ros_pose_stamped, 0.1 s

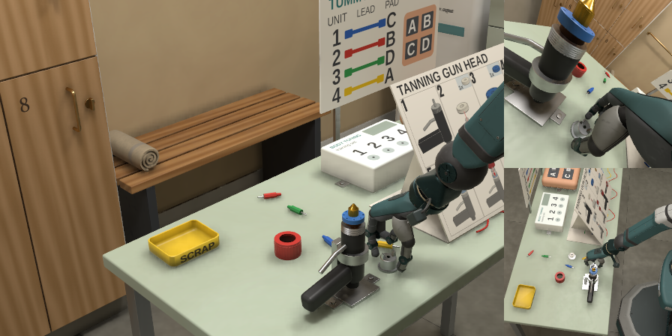R 488 70 21, 0 4 -100, 100 6 0, 27, tips 15 18 124, 15 76 126, 7 44 73. Camera -244 815 704, 75 -49 -44, -57 -82 -5
pose: {position: {x: 0.4878, y: 0.0695, z: 0.0206}, orientation: {x: -0.684, y: -0.729, z: -0.014, w: 0.016}}
gripper: {position: 0.0274}
thumb: {thumb_x: 0.0152, thumb_y: 0.0175, thumb_z: 0.1245}
index: {index_x: 0.0149, index_y: 0.0760, index_z: 0.1255}
middle: {middle_x: 0.0066, middle_y: 0.0438, middle_z: 0.0732}

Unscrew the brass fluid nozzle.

pose: {position: {x: 0.4878, y: 0.0696, z: 0.0260}, orientation: {x: -0.684, y: -0.729, z: -0.014, w: 0.016}}
gripper: {position: 0.0273}
index: {index_x: 0.0149, index_y: 0.0759, index_z: 0.1256}
middle: {middle_x: 0.0066, middle_y: 0.0439, middle_z: 0.0735}
